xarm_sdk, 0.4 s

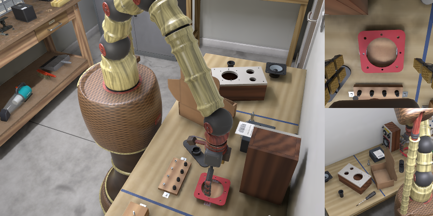R 558 -290 75, -1 1 -100, 4 -100 -1, 132. Base. Camera 692 -876 935, -35 66 -66, 91 41 -7
arm.set_servo_cartesian([557.6, -290.0, 75.3, -179.7, 0.3, 2.6])
arm.set_gripper_position(850)
base.move(0.0, 0.0, 0.0)

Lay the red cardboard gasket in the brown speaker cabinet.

arm.set_servo_cartesian([560.4, -297.5, 45.4, -179.6, 0.4, 2.1])
base.move(0.0, -0.1, 0.0)
